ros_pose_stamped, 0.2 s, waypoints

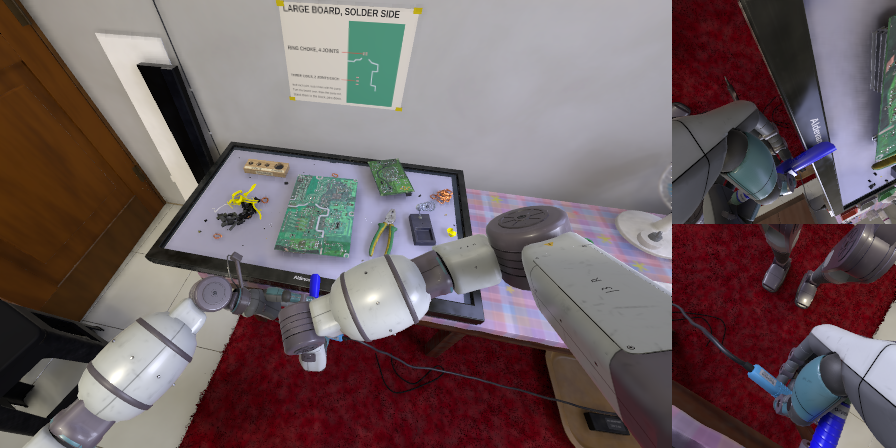R 455 41 523, 66 -9 -75, -74 11 -66, 13, tips 20 42 153, 30 74 154, 7 76 155. L 512 72 610, -1 -100 -1, -5 -1 100, 19, tips 21 -38 153, 29 -79 154, 6 -76 154. Base. Head 0 52. Camera 230 0 1314, 62 0 -78, 0 -100 0
right_pose: {position: {x: 0.4551, y: 0.0410, z: 0.5227}, orientation: {x: -0.614, y: 0.706, z: -0.265, w: 0.234}}
right_gripper: {position: 0.0126}
right_thumb: {thumb_x: 0.0200, thumb_y: 0.0420, thumb_z: 0.1527}
right_index: {index_x: 0.0302, index_y: 0.0744, index_z: 0.1541}
right_middle: {middle_x: 0.0065, middle_y: 0.0756, middle_z: 0.1550}
left_pose: {position: {x: 0.5122, y: 0.0716, z: 0.6100}, orientation: {x: 0.711, y: -0.020, z: 0.013, w: 0.703}}
left_gripper: {position: 0.0189}
left_thumb: {thumb_x: 0.0213, thumb_y: -0.0381, thumb_z: 0.1529}
left_index: {index_x: 0.0295, index_y: -0.0789, index_z: 0.1539}
left_middle: {middle_x: 0.0061, middle_y: -0.0761, middle_z: 0.1544}
base: {forward: 0.0000, left: 0.0000, turn_left: 0.000}
head: {pan: -0.001, tilt: 0.902}

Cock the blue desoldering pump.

right_pose: {position: {x: 0.4771, y: 0.0390, z: 0.5207}, orientation: {x: -0.614, y: 0.711, z: -0.261, w: 0.221}}
right_gripper: {position: 0.0000}
right_thumb: {thumb_x: 0.0247, thumb_y: 0.0720, thumb_z: 0.1407}
right_index: {index_x: 0.0290, index_y: 0.0552, index_z: 0.1462}
right_middle: {middle_x: 0.0068, middle_y: 0.0646, middle_z: 0.1500}
left_pose: {position: {x: 0.5242, y: 0.0695, z: 0.6120}, orientation: {x: 0.709, y: -0.021, z: 0.015, w: 0.704}}
left_gripper: {position: 0.0041}
left_thumb: {thumb_x: 0.0220, thumb_y: -0.0501, thumb_z: 0.1497}
left_index: {index_x: 0.0293, index_y: -0.0706, index_z: 0.1514}
left_middle: {middle_x: 0.0066, middle_y: -0.0689, middle_z: 0.1519}
